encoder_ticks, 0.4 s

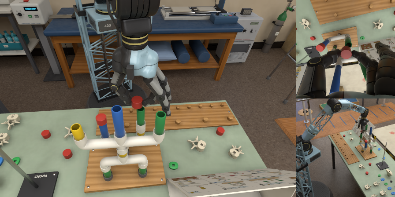R joints 22 40 13 81 -10 59 -60, 805 -191 1053, 0 0 -100, 61 79 0, 28, tips 0 -25 176, 30 94 176, 0 26 177, -30 95 176. Torso joints 536. Base. Camera 1156 -356 1421, -63 37 -69, 49 87 2
2304,2507,2194,2975,1937,2722,1366,28,0,-25,176,30,94,176,0,26,177,-30,95,176,536,0,0,2048

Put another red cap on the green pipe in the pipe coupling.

2299,2510,2195,3000,1939,2689,1375,13,0,-15,173,30,95,176,0,10,173,-30,96,176,536,0,0,2048
